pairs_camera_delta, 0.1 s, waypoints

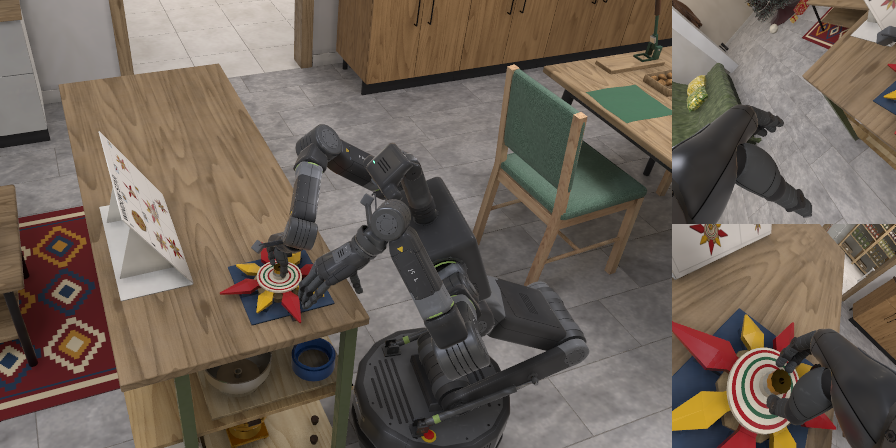R -151 114 1827, -5 77 64, -40 -60 69, 38, tips 15 20 124, 24 73 125, 6 73 125, -10 40 62, -21 39 56. L -9 143 1436, -5 77 63, 98 -10 20, 96, tips 15 12 123, 21 -106 124, 4 -106 125, -13 -107 122, -28 -104 102. Base. Camera 2103, 5 -77 -63

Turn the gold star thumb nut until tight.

R: position x=+0 y=+0 z=+0 rotation rx=+0.4 ry=-6.2 rz=-5.1 grip=-1 thumb thumb_x=-1 thumb_y=-1 thumb_z=+0 index index_x=+0 index_y=+0 index_z=+0 middle middle_x=+0 middle_y=+0 middle_z=+0 ring ring_x=+0 ring_y=+0 ring_z=+2 little little_x=+1 little_y=+0 little_z=+3 | L: position x=+0 y=+0 z=+0 rotation rx=-0.1 ry=+0.0 rz=+0.0 thumb thumb_x=+0 thumb_y=+0 thumb_z=+0 index index_x=+0 index_y=+0 index_z=+0 middle middle_x=+0 middle_y=+0 middle_z=+0 | base forward=+0 left=+0 turn_left=+0.0
